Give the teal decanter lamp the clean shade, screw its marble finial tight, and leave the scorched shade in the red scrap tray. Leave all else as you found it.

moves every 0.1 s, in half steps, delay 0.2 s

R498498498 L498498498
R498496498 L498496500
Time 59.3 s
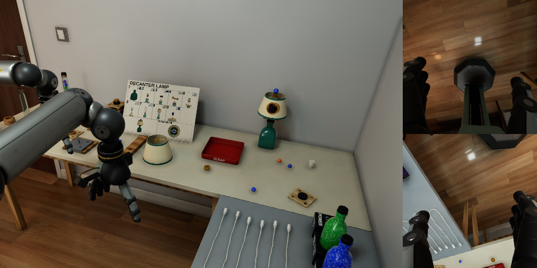C528 R452634398500600500419500559126t500425645i523574647m500574647r477574647e422567329 L376640481499600500580500440126t500576645i523426647m500426647r477426647e302568456

R498488500e501490504 L498490500e502492502
R496480501e501480504 L496480499e500482502
R496470499e503472504 L496470499e500472502
R498464498e503466504 L498464498e502466502
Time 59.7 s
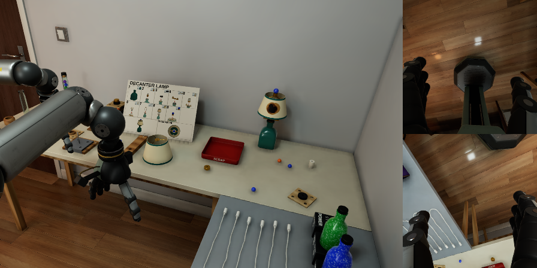C528 R453632398500600500419500559126t500425645i523574647m500574647r477574647e422564329 L376638481499600500580500440126t500576645i523426647m500426647r477426647e302566456

R498454500e501458506 L498456498e504460499
R498448498e495454507 L498450500e505458495
R496446499e493454507 L498446500e505456495
R496454499e499458506 L496454499e504460499
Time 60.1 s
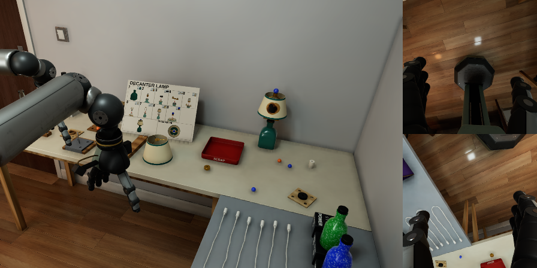C528 R453622398500600500419500559126t500425645i523574647m500574647r477574647e421556329 L376629481499600500580500440126t500576645i523426647m500426647r477426647e302557455

R498458500e501460506 L496458499e502460502
R498460500e503460504 L498460498e504462501
R498458500e501458504 L498458498e504460499
R496454499e501458504 L498456498e504458499
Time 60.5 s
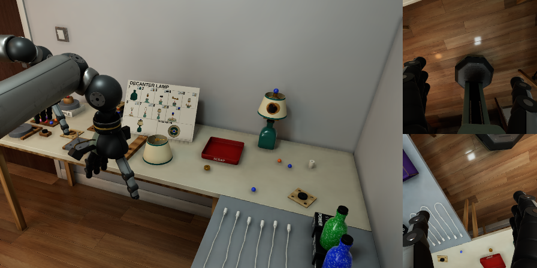C528 R453613398500600500419500559126t500425645i523574647m500574647r477574647e421546329 L376619481499600500580500440126t500576645i523426647m500426647r477426647e303548455

R496456499e503460504 L496458499e502460502
R496456499e501458504 L496456501e502460502
R498460498e503460504 L498460500e502462502
R498458500e501458504 L498458498e504460501
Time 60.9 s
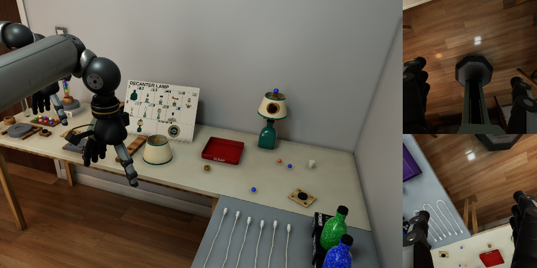C528 R452602398500600500419500559126t500425645i523574647m500574647r477574647e421537329 L376609481499600500580500440126t500576645i523426647m500426647r477426647e303538455

R498454500e501456506 L498456498e504458499
R496454499e501458506 L496456499e504460499
R496458499e501460504 L496458499e502462502
R496458499e501458504 L498458498e504460501
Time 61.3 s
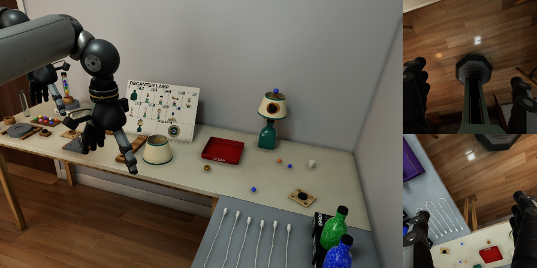C528 R453594398500600500419500559126t500425645i523574647m500574647r477574647e421528330 L376601481499600500580500440126t500576645i523426647m500426647r477426647e303529455

R498456498e501458504 L498458500e504460501
R498456498e503458504 L496458501e502460502
R496456499e501458506 L496456499e502460502
R496456501e501458506 L496456499e504460499
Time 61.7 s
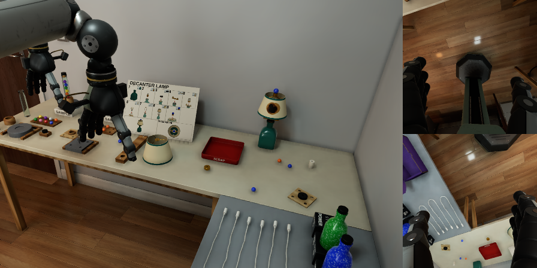C528 R453585398500600500419500559126t500425645i523574647m500574647r477574647e421519329 L376592481499600500580500440126t500576645i523426647m500426647r477426647e303520455

R496458501e503460506 L498460498e504462501
R498456498e501458504 L498458498e504460501
R498458498e501458504 L496456499e504460501
R496460499e505460503 L496460499e502460502
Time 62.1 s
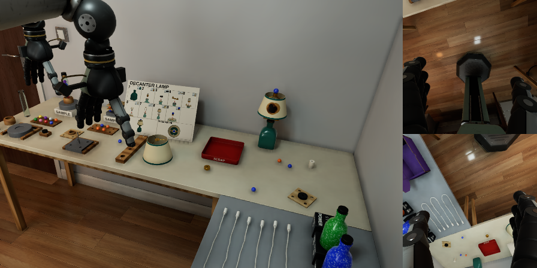C528 R453576398500600500419500559126t500425645i523574647m500574647r477574647e421510329 L376583481499600500580500440126t500576645i523426647m500426647r477426647e303511455

R496468499e510464500 L496468499e501462508
R496478499e508472501 L496478501e501474508
R498488500e503486504 L498488500e503488504
Re499496506
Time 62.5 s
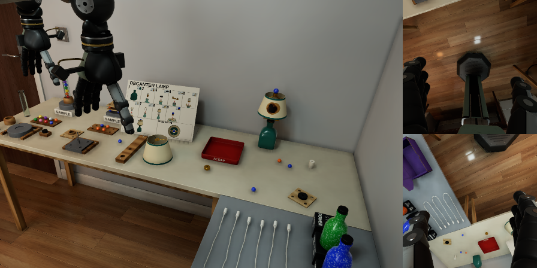C528 R452569398500600500419500559126t500425645i523574647m500574647r477574647e422502329 L376576481499600500580500440126t500576645i523426647m500426647r477426647e302503456

hold
R496496499
hold
hold
Ri500502499r500502499
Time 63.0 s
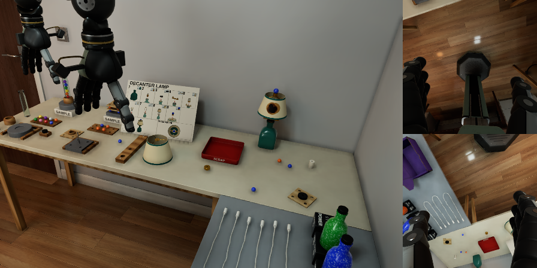C528 R453569398500600500419500559126t500425645i523574647m500574647r477574647e422502329 L376576481499600500580500440126t500576645i523426647m500426647r477426647e302503456

Ri500509496r500509496
Ri500514493r500514493
Ri500522487r500522487
Ri500516490r500516490
Ri500513491r500513491
